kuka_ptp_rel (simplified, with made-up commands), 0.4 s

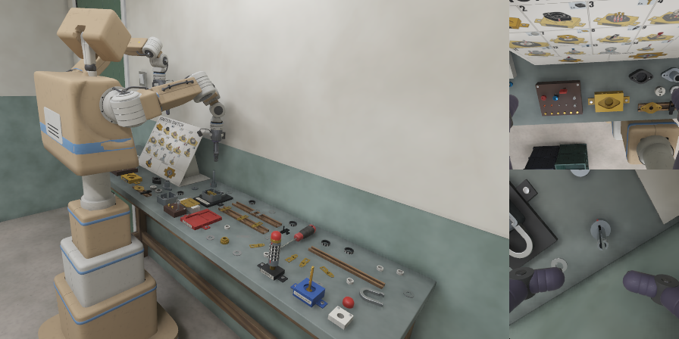R joints 107 -2 -123 57 -69 31 97, 488 -137 140, 0 0 -100, 60 80 0, 44, tips 0 -31 130, 0 30 131. L joints 136 18 -115 88 -84 43 -117, 400 206 327, 0 0 -100, 0 -100 0, 126, tips 0 75 146, 0 -74 147. Torso joints 552. Base. Camera -393 -1214 569, 69 65 -32, 70 -71 7

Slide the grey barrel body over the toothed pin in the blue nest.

R: PTP_REL {A1 -2.17, A2 -0.07, A3 0.31, A4 0.17, A5 1.05, A6 -2.10, A7 0.81}
R: GRIP(44.1)
